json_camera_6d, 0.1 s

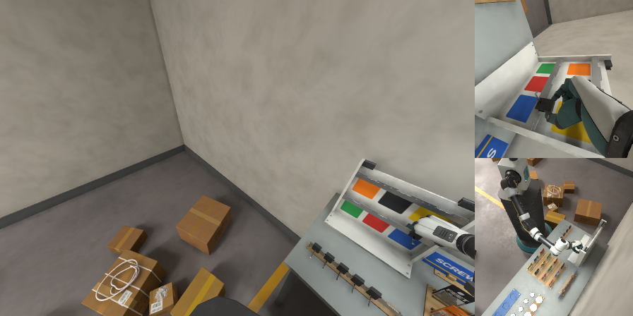R 663 268 585, 50 31 81, -68 -44 59, 14, tips 15 27 124, 15 66 125, 6 45 63, -10 43 56, -22 41 51. Base. Camera 751, 0 -80 -60
{"arm": {"position": [0.663, 0.268, 0.585], "rotation": [-0.539, 0.842, 0.016, -0.677, -0.444, 0.587], "gripper": 0.014, "thumb": [0.015, 0.027, 0.124], "index": [0.015, 0.066, 0.125], "middle": [0.006, 0.045, 0.063], "ring": [-0.010, 0.043, 0.056], "little": [-0.022, 0.041, 0.051]}, "base": [0.000, 0.000, 0.000]}

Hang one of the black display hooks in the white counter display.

{"arm": {"position": [0.673, 0.257, 0.590], "rotation": [-0.537, 0.843, 0.019, -0.675, -0.443, 0.590], "gripper": 0.000, "thumb": [0.016, 0.042, 0.120], "index": [0.017, 0.051, 0.121], "middle": [0.006, 0.045, 0.062], "ring": [-0.010, 0.043, 0.056], "little": [-0.022, 0.041, 0.051]}, "base": [0.000, 0.000, 0.000]}
